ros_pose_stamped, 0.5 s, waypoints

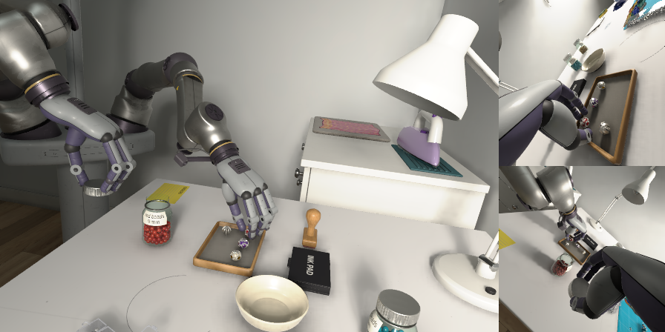R 702 -142 140, 0 0 -100, 64 77 0, 40, tips 16 26 136, 25 80 138, 6 83 138, -14 76 133. L 810 122 27, 17 17 -97, -98 2 -17, 27, tips 16 -30 136, 24 -74 138, 5 -73 138, -14 -75 134. Camera 1306 -309 374, -73 61 -31, 62 78 9
right_pose: {position: {x: 0.7015, y: -0.1421, z: 0.1400}, orientation: {x: -0.339, y: -0.941, z: 0.000, w: 0.002}}
right_gripper: {position: 0.0397}
right_thumb: {thumb_x: 0.0164, thumb_y: 0.0255, thumb_z: 0.1363}
right_index: {index_x: 0.0251, index_y: 0.0801, index_z: 0.1380}
right_middle: {middle_x: 0.0055, middle_y: 0.0834, middle_z: 0.1378}
right_ring: {ring_x: -0.0140, ring_y: 0.0761, ring_z: 0.1333}
left_pose: {position: {x: 0.8098, y: 0.1217, z: 0.0266}, orientation: {x: -0.701, y: 0.703, z: -0.001, w: 0.122}}
left_gripper: {position: 0.0271}
left_thumb: {thumb_x: 0.0158, thumb_y: -0.0298, thumb_z: 0.1364}
left_index: {index_x: 0.0245, index_y: -0.0735, index_z: 0.1380}
left_middle: {middle_x: 0.0055, middle_y: -0.0734, middle_z: 0.1382}
left_ring: {ring_x: -0.0139, ring_y: -0.0746, ring_z: 0.1336}

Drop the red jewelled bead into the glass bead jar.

right_pose: {position: {x: 0.7017, y: -0.1421, z: 0.1398}, orientation: {x: -0.339, y: -0.941, z: 0.000, w: 0.002}}
right_gripper: {position: 0.0251}
right_thumb: {thumb_x: 0.0214, thumb_y: 0.0586, thumb_z: 0.1253}
right_index: {index_x: 0.0231, index_y: 0.0597, index_z: 0.1328}
right_middle: {middle_x: 0.0055, middle_y: 0.0704, middle_z: 0.1337}
right_ring: {ring_x: -0.0142, ring_y: 0.0760, ring_z: 0.1333}
left_pose: {position: {x: 0.8100, y: 0.1219, z: 0.0231}, orientation: {x: -0.701, y: 0.703, z: -0.001, w: 0.122}}
left_gripper: {position: 0.0000}
left_thumb: {thumb_x: 0.0168, thumb_y: -0.0386, thumb_z: 0.1372}
left_index: {index_x: 0.0240, index_y: -0.0638, index_z: 0.1381}
left_middle: {middle_x: 0.0055, middle_y: -0.0616, middle_z: 0.1382}
left_ring: {ring_x: -0.0135, ring_y: -0.0648, ring_z: 0.1336}
